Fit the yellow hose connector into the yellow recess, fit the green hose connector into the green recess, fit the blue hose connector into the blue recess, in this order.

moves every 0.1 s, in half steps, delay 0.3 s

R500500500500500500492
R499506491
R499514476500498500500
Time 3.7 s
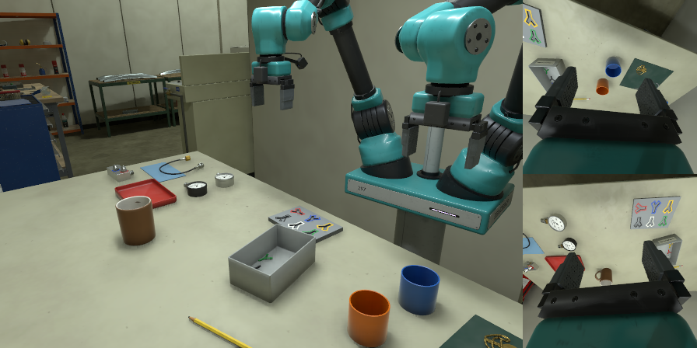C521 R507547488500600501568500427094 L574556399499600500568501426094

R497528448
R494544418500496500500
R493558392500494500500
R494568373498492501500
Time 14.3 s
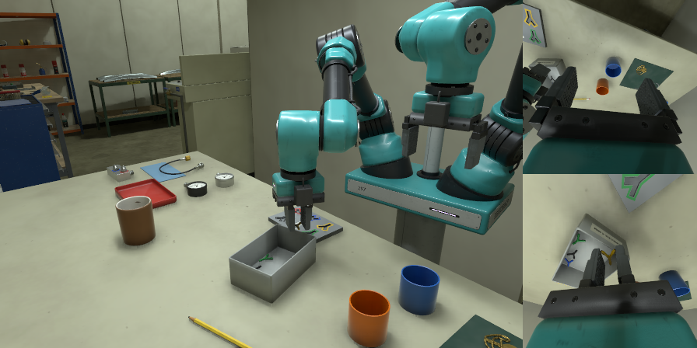C521 R517597417500600500597500525021 L574556399499600501568501427094

R533504545500398500500
R533502545500400500500
R535504544501400502500
R532502544501402502500
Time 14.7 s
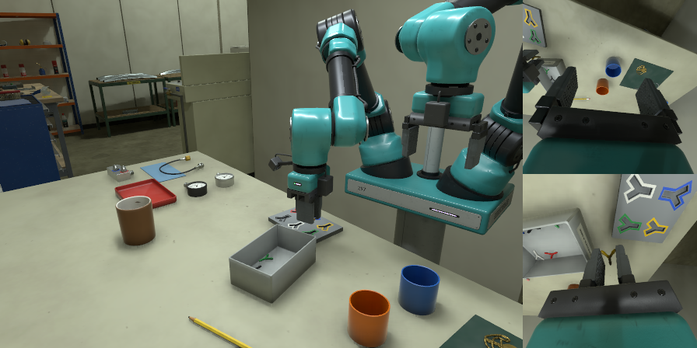C521 R524598427500600500552500585021 L574556399499600501568501427094

R530502540500410500500
R526502536500422500500
R518502524500446500500
R511502515502468499500
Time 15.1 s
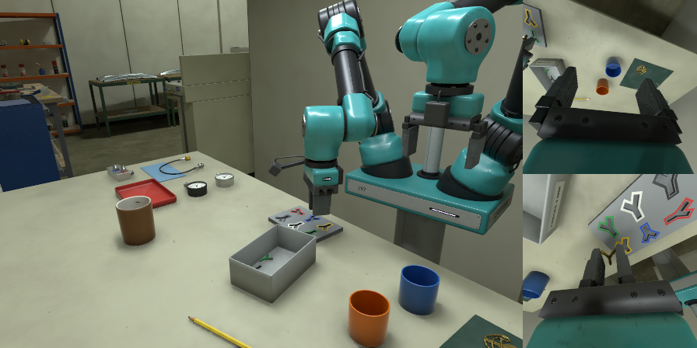C521 R531599437499600500479500598021 L574556399499600501568501427094

R505500506502484499500
hold
hold
R501512502500500500500
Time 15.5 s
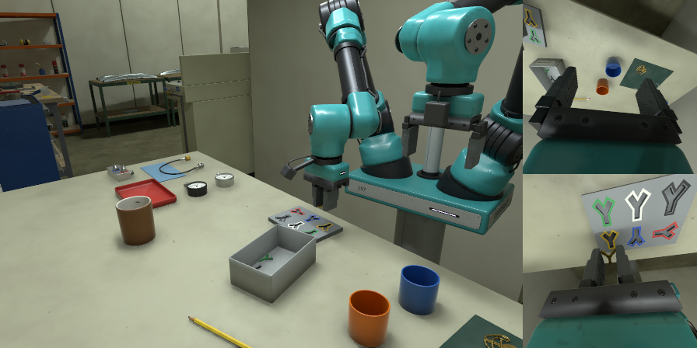C521 R535599443500600500440500580021 L574556399499600500568501427094

R502526503500498500500
R501538502
R500544500
R500544500
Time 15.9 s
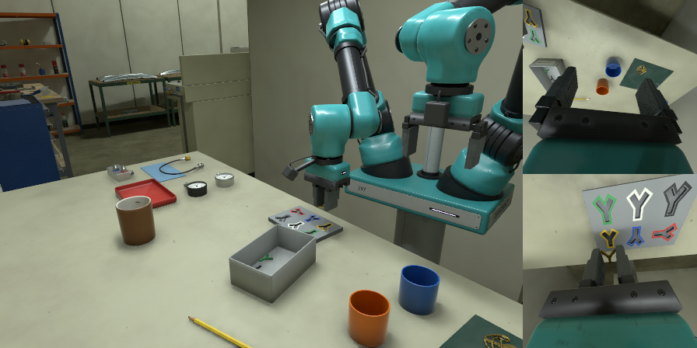C521 R536600443500600500438500578021 L574556399499600500568501427094

R500534500
R500522500
R500512500
R500506500
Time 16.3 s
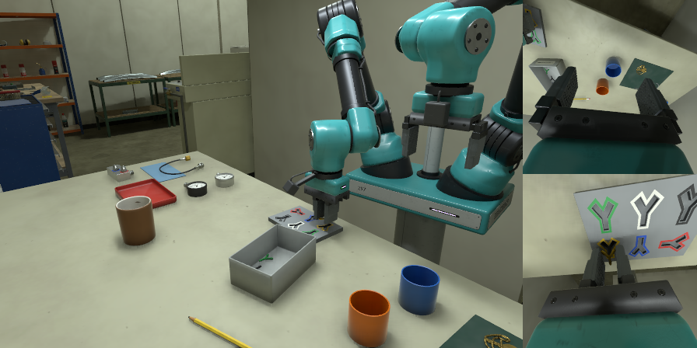C521 R536609443500600500437500578021 L574556399499600500568501427094

R500502500500498500509
hold
hold
hold
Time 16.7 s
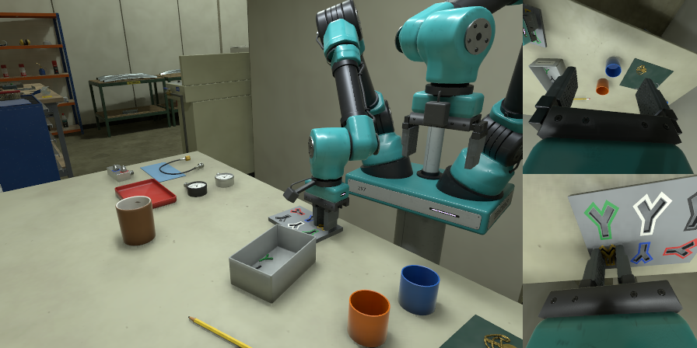C521 R536612443500600500437500578021 L574556399499600500568501427094

hold
hold
R500490500
R499476498
R495456494
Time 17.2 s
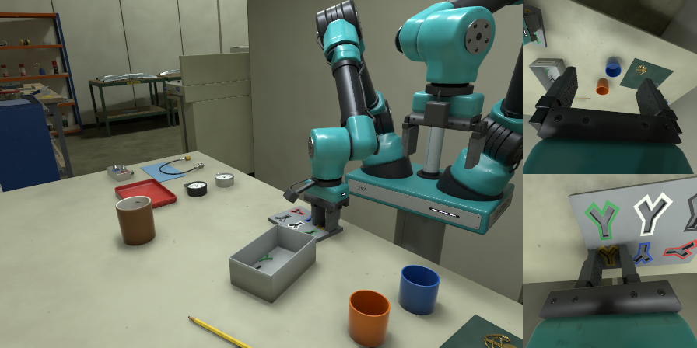C521 R536612443500600500437500577030 L574556399499600500568501427094

R489444485500498500500
R478446469500494500500
R463456450500492500540
R448476429500488500540
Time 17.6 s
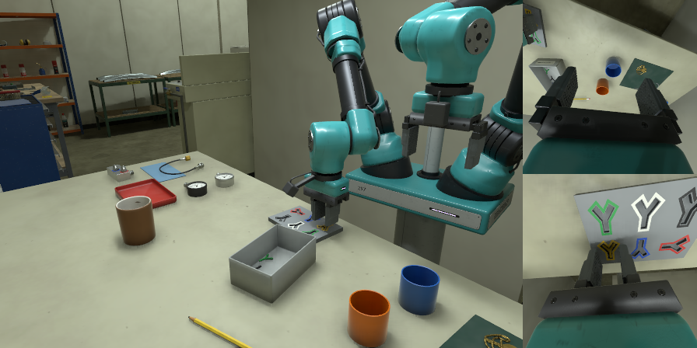C521 R535607443500600500437500577030 L574556399499600500568501427094

R436492413500486500540
R432502406500484500540
R432502406498484501537
R438502419498486501500
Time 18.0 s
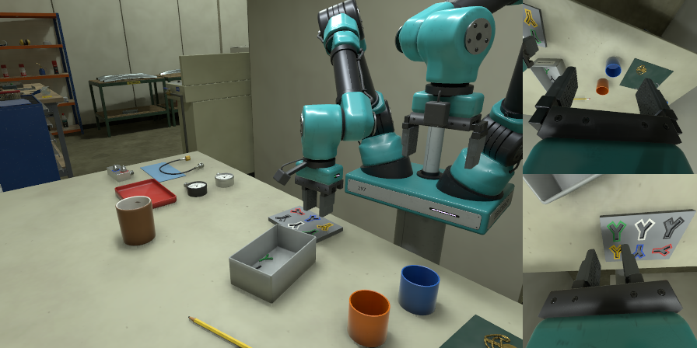C521 R528598432500600500432500573040 L574556400499600500568501427094

R452504434500488500500
R466504453500492500500
R479502471498496501500
R489500485
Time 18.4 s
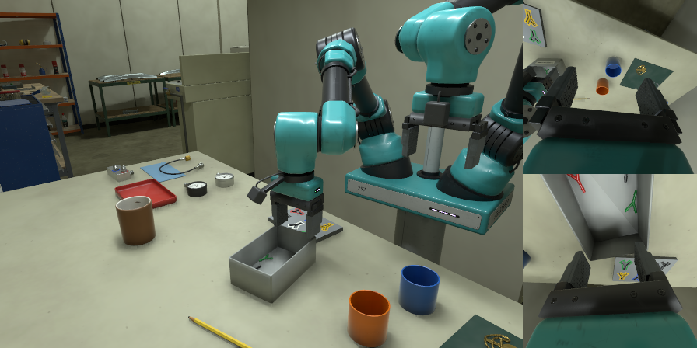C521 R514598413500600500424500565076 L574556399499600500568501427094

hold
hold
R502512499
R505524496501500502500
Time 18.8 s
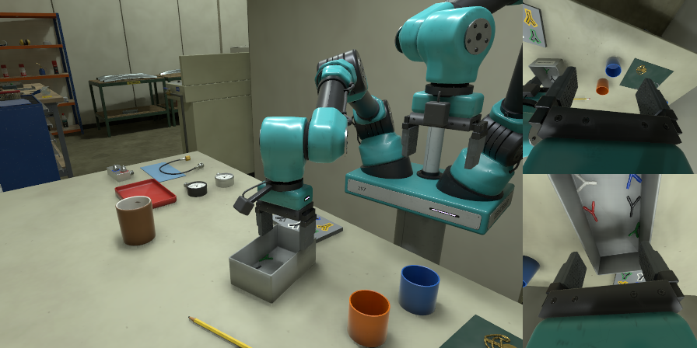C521 R509598405500600500422501562086 L574556399499600500568501427094

R503538498
R502546499
R498546501
R498540501
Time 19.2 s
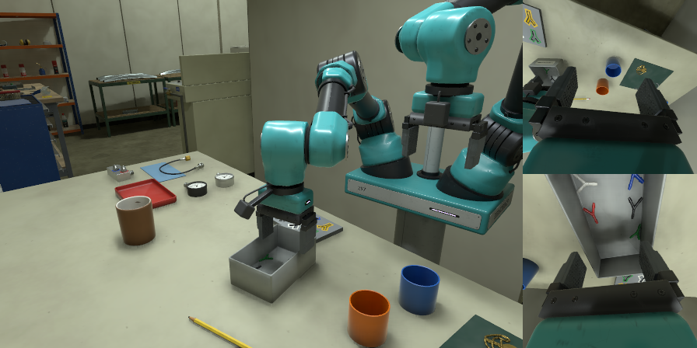C521 R509601405500600500422500562086 L574556399499600500568501427094

R498534504
R497524502
R498516501
R500510500
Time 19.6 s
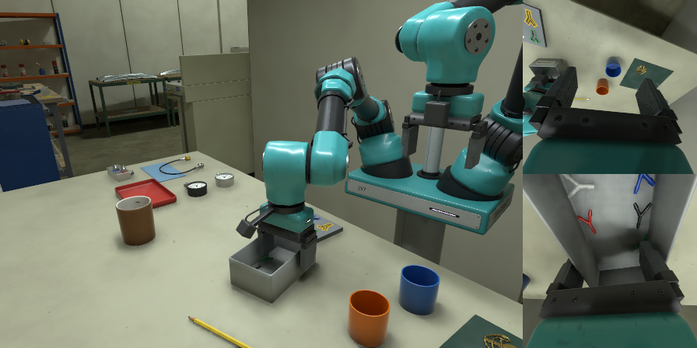C521 R509610405500600500422500562086 L574556399499600500568501427094

hold
hold
R502506499
R503506498499500498494
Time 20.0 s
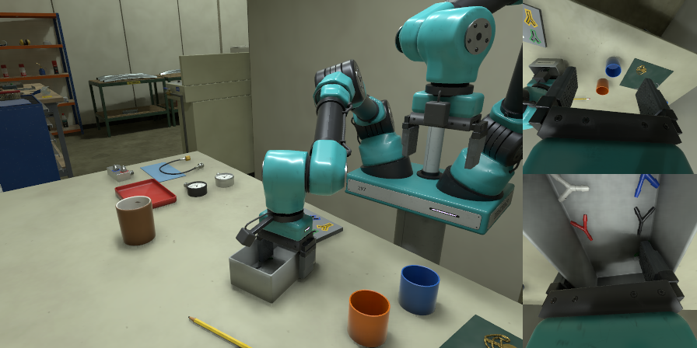C521 R509613406499600500422499562086 L574556399499600500568501427094

R505506496
R505506496498500497493
R505506496
R505506496499500498493
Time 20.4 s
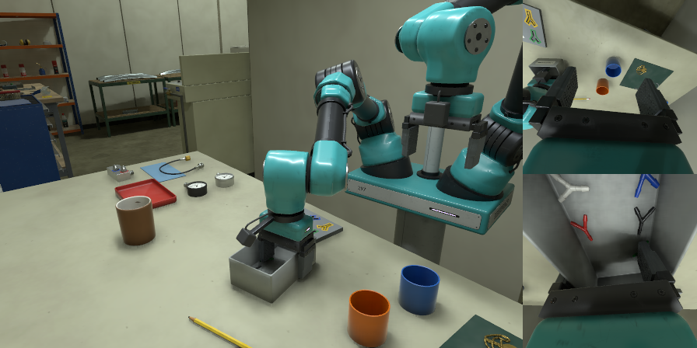C521 R509613405499600501422499562080 L574556399499600500568501427094

hold
hold
R502500499
R500494500
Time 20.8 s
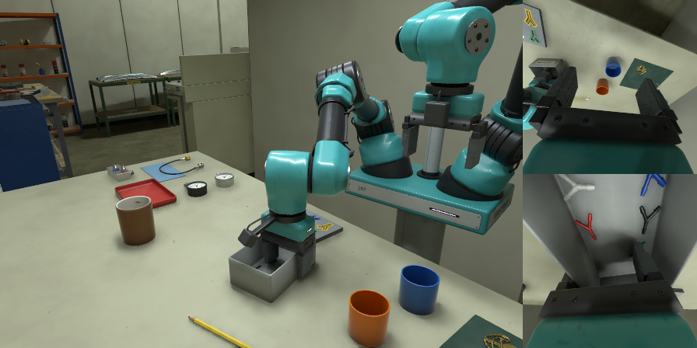C521 R510613405499600501422499562067 L575556399499600500568501427094

R497494502
R494498505499500498513
R495504504
R498508501
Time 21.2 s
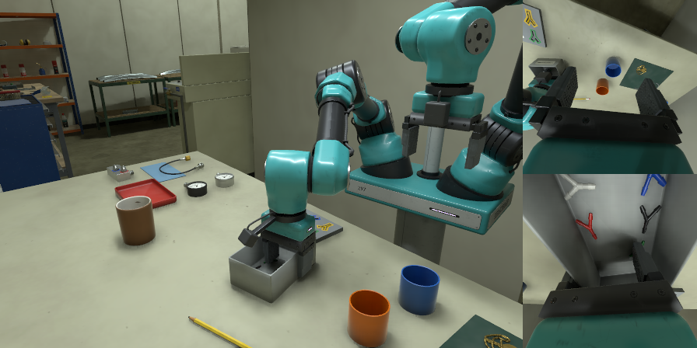C521 R510613405499600500422499562067 L574556399499600500568501427094

R502508499
hold
R503508498
R505508496500500500493
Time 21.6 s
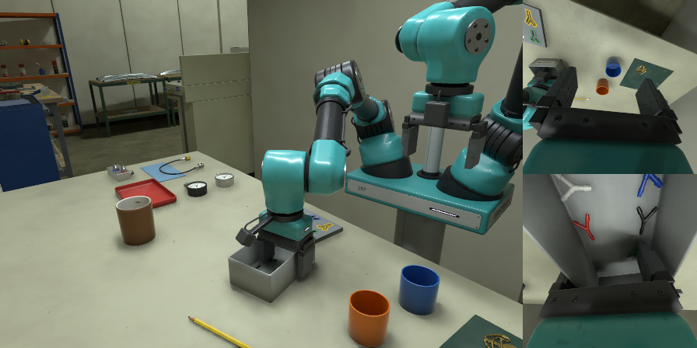C521 R509613405500600500422500562080 L574556399499600500568501427094

R506506495
R506506495499500498486
R506506495
R508506497499500498493
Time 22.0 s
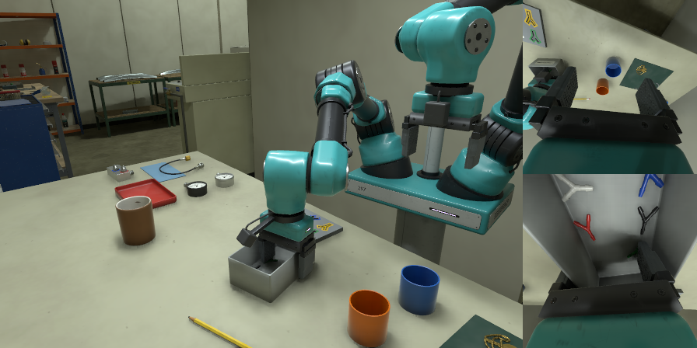C521 R509613405499600501422499562076 L574556399499600500568501427094

hold
R502504499499500498504
R502494499
R500478500
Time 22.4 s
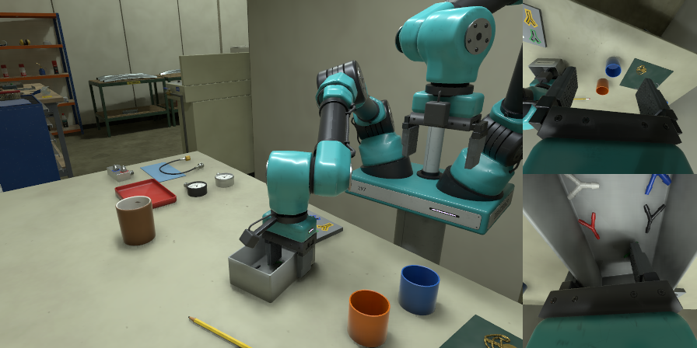C521 R510613404499600501422499562060 L574556399499600500568501427094

R500448500
R500428500
R498430501
R495448504
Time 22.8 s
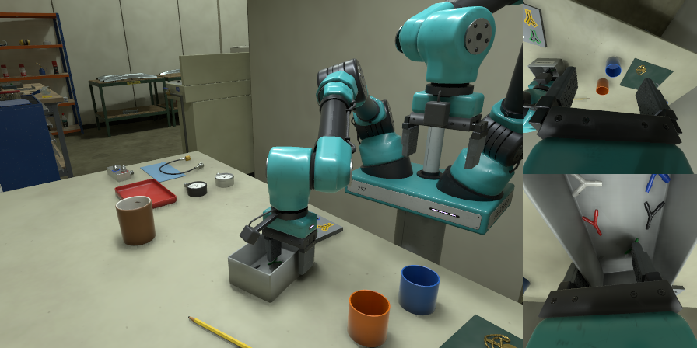C521 R510610404499600500422499562064 L574556399499600500568501427094

R487468509500498500500
R479488515500498500463
R476500518500498500500
R477500517500498500500
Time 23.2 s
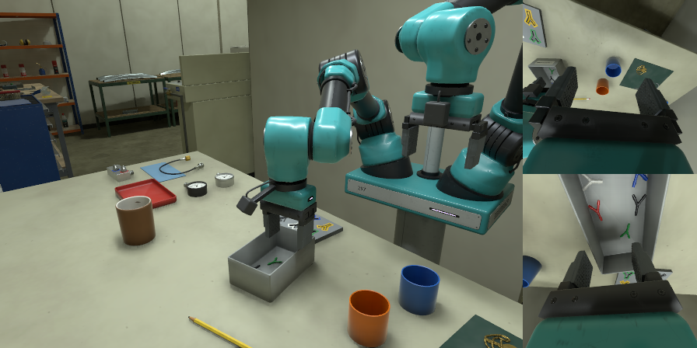C521 R510597405500600500422500562064 L574556399499600500568501427094

R484506512
R490516507500498500500
R497536502
R497552500
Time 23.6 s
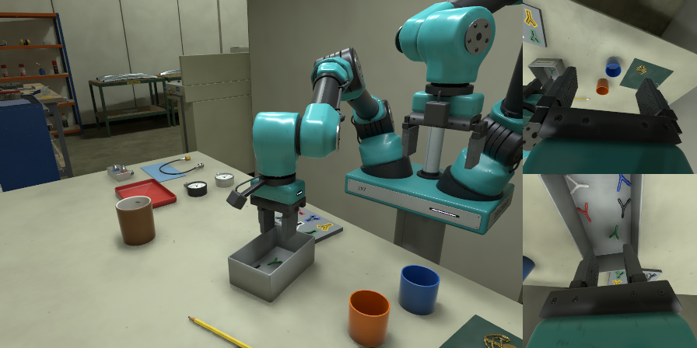C521 R505596408500600500421500561036 L574556399499600500568501427094

R499556498
R500550500
R500534500
R500520500
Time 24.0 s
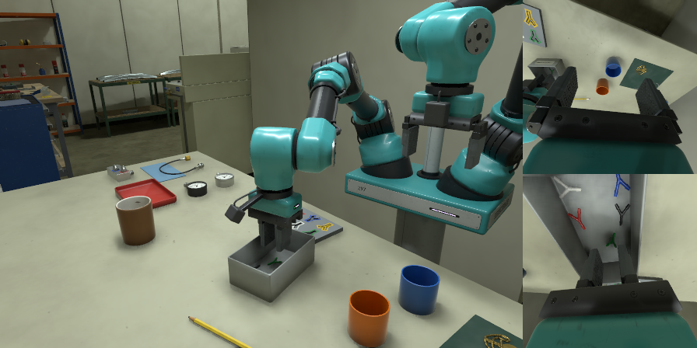C521 R504605409500600500420500560027 L574556399499600500568501427094

R500508500
R500502500
hold
hold
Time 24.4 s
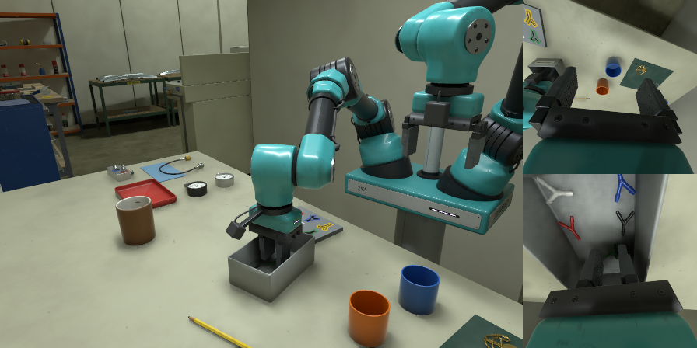C521 R504612409500600500420500560027 L574556399499600500568501427094

R498506501
R497512502
R498514501
R500510500
R500506500
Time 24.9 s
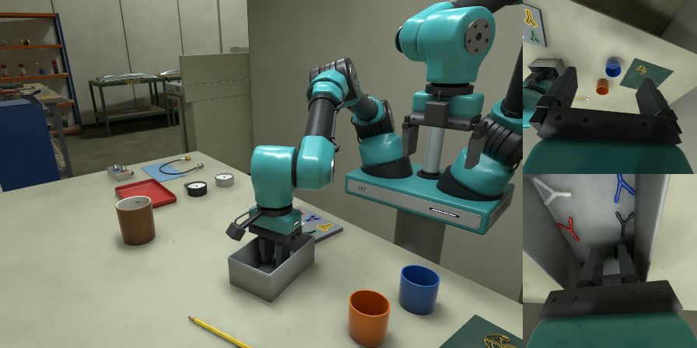C521 R504613409500600500420500560027 L574556399499600500568501427094

hold
R500502500500500500497
hold
hold
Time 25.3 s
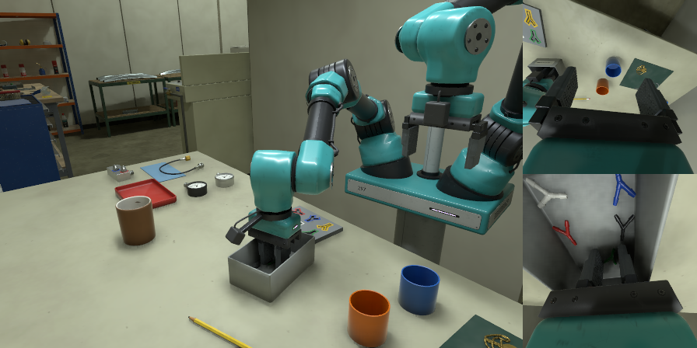C521 R503614409500600500420500560027 L574556399499600500568501427094

R500500500500500500497
hold
R500500500500500500497
hold
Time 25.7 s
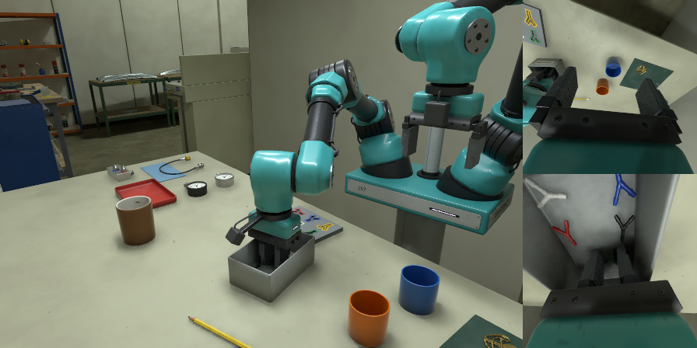C521 R503615409500600500420500560021 L574556399499600500568501427094

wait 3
R500488500
R501474502
R502450499
R500434500
R501432502502502499500
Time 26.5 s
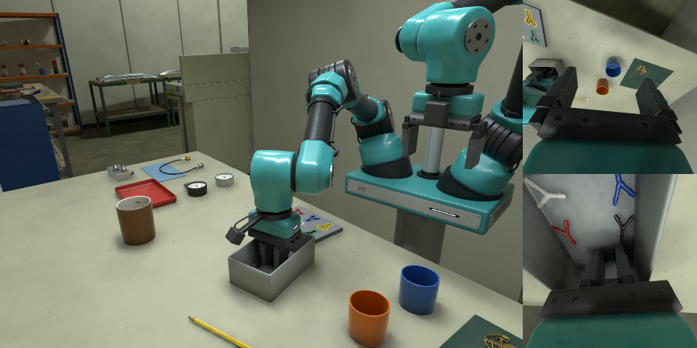C521 R503614409500600500420500560020 L574556399499600500568501427094

R502448503502508499500
R506466508500524500500
R509484513500542500500
R516498518500564500500
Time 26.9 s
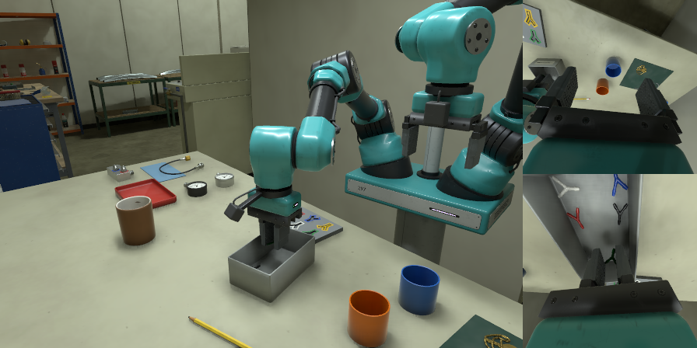C521 R504601409500600500421500561020 L574556399499600500568501427094

R521500525500582500500
R524502529500590500500
R524502529500594500500
R524502529500596497500
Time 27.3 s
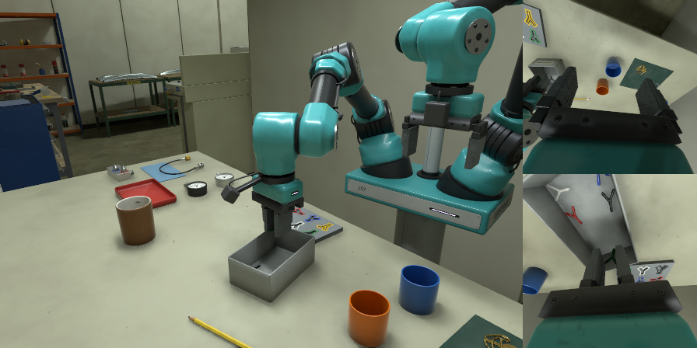C521 R506597412500600500443500582020 L574556399499600500568501427094

R524504529500596497500
R524504529500598500500
R524504529500596500500
R522504531502596499500
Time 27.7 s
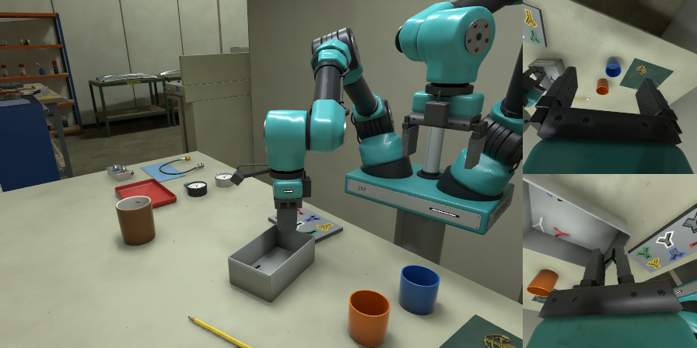C521 R511597418500600500509500600020 L574556399499600501568501427094

R522502531502596499500
R524502529500598500500
R524502529500596500500
R524504529502596499500
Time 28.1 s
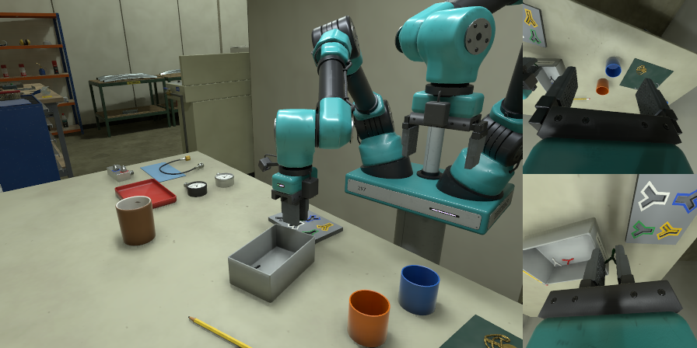C521 R516598425500600500573500568020 L574556399499600501568501427094

R524502529500596500500
R521502525500584500500
R518500521499570498500
R512502516500548497500
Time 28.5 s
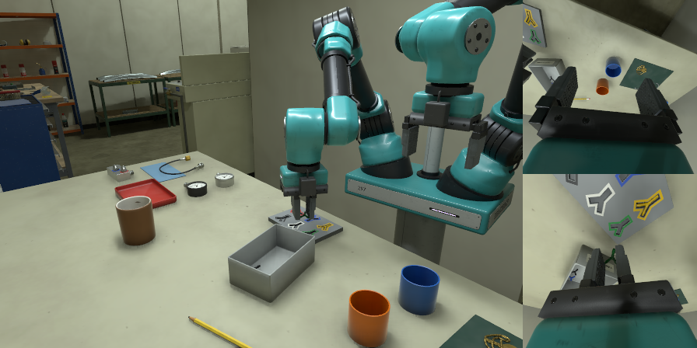C521 R521599432500600500600500501020 L574556399499600501568501427094

R507500510502530499500
R502502503500514500500
hold
hold
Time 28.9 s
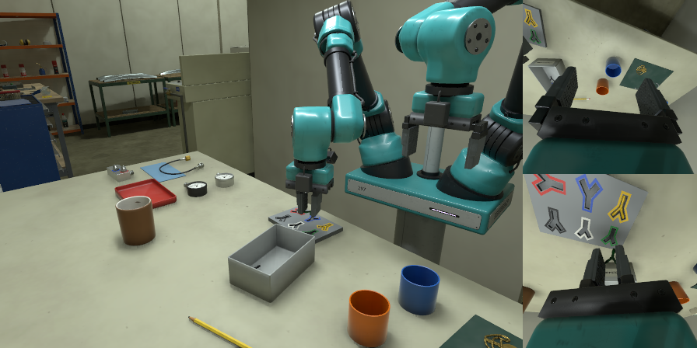C521 R525599436500600500587500451020 L574556399499600500568501427094

hold
R500512500500508500500
R498526501500514500500
R498540501500512500500
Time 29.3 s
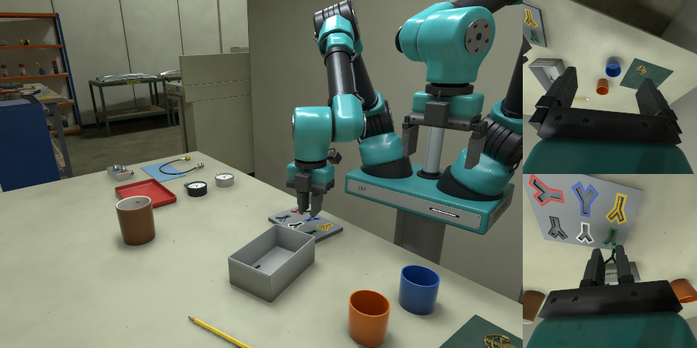C521 R525599437500600500584500446020 L574556399499600500568501427094

R500544500
R500542500
R500534500
R500522500
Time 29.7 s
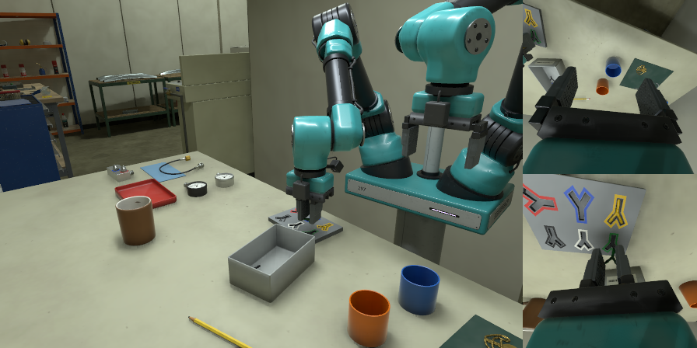C521 R525606437500600500579500439020 L574556399499600500568501427094

R500514500
hold
R500502500500500500509
hold
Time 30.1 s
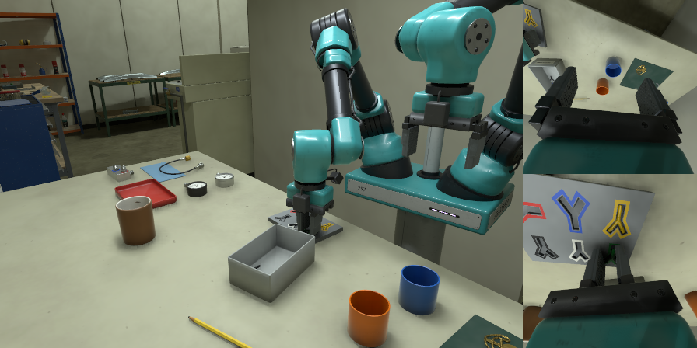C521 R525612437500600500579500439020 L574556399499600500568501427094

hold
hold
hold
hold
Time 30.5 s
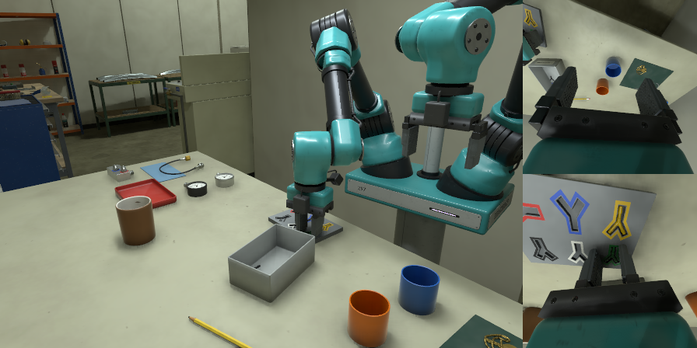C521 R525612437500600500579500439029 L574556399499600500568501427094

R500488500
R499472498
R496450488
R491438474500500500493
R481444444
R473462418
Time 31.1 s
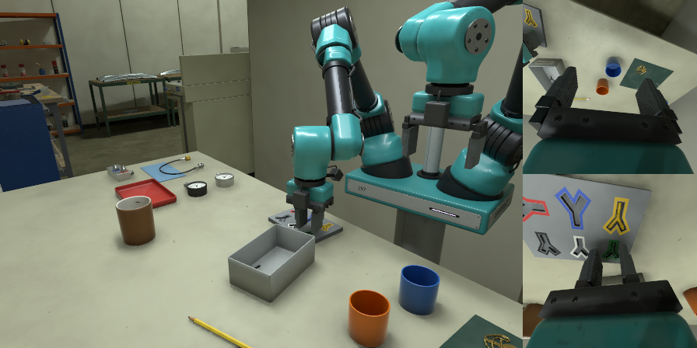C521 R525608437500600500580500439029 L574556399499600500568501427094

R469484406
R467496400500502500500
R469504406
R473504418
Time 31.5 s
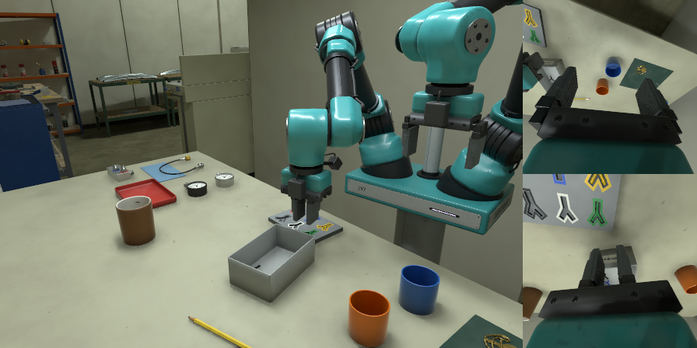C521 R521598423500600500579500439022 L574556399499600500568501427094

R474504427
R481504440
R488504459
R492502476
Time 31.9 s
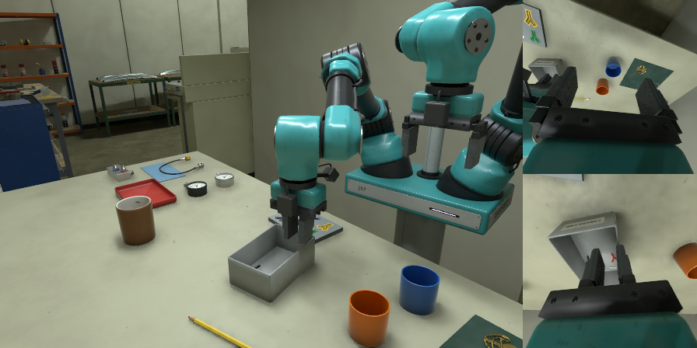C521 R514598404500600500579500439022 L574556399499600500568501427094

hold
hold
hold
R500510500
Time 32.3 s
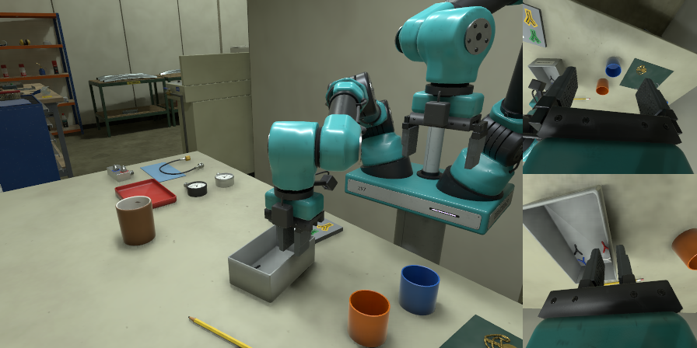C521 R512598396500600500579500439022 L574556399499600500568501427094

R500520500
R500528500
R500530500
R500524500
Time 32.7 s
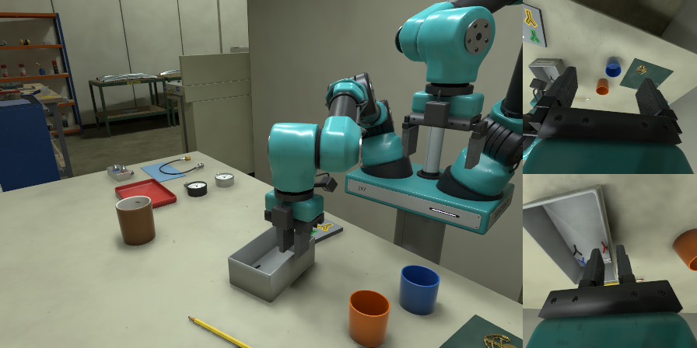C521 R512600396500600500579500439022 L574556399499600500568501427094

R500516500
R500508500
hold
hold
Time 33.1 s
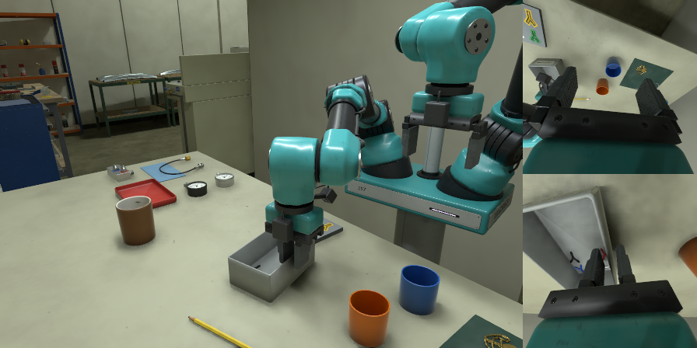C521 R512605396500600500579500439022 L574556399499600500568501427094

R500498500500500500497
hold
R500500500500500500497
R500500500500500500497
hold
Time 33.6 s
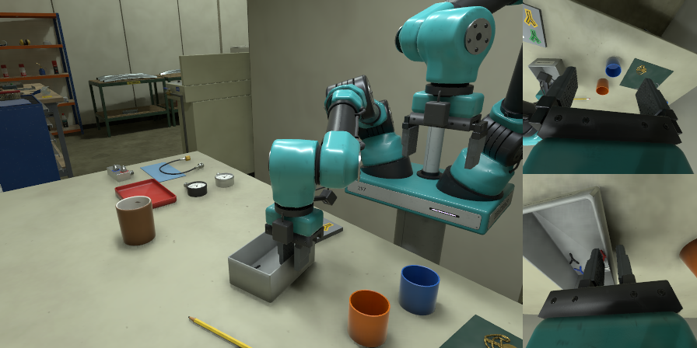C521 R512606396500600500579500439022 L574556399499600500568501427094

R500500500500500500497
hold
R499500498500500500497
hold
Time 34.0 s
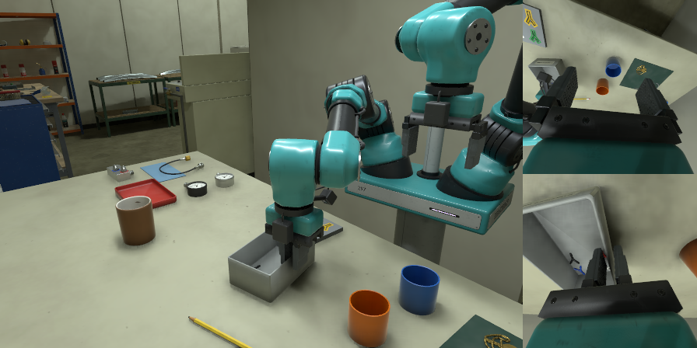C521 R512606396500600500579500439016 L574556399499600500568501427094

R500500500500500500497
hold
R500500500500500500497
hold
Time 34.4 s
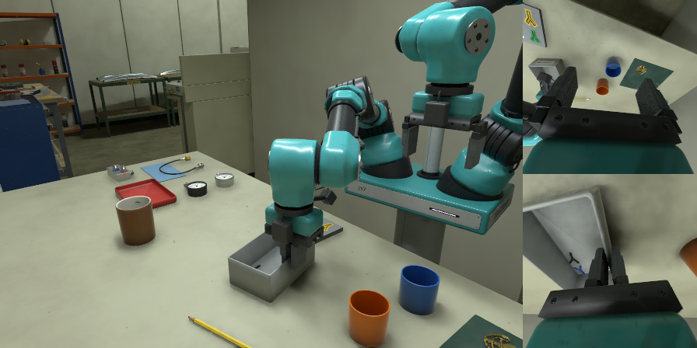C521 R512606396500600500579500439010 L574556399499600500568501427094

hold
hold
R502500503
R503500508500500500507
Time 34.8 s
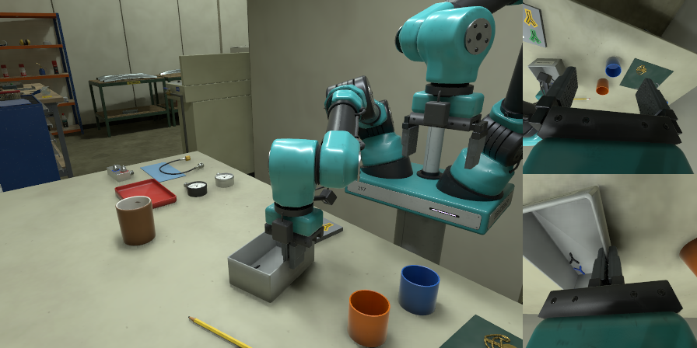C521 R512606396500600500579500439003 L574556399499600500568501427094

R504500512
R507500517
R509500523
R510500527
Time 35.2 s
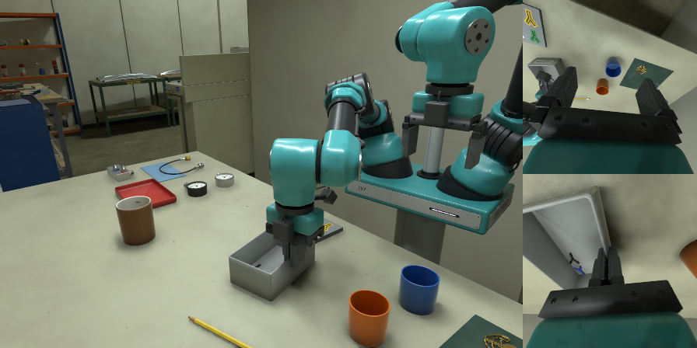C521 R512606397500600500579500439003 L574556399499600500568501427094

R509500526
R508500521
R505500514
R503500508
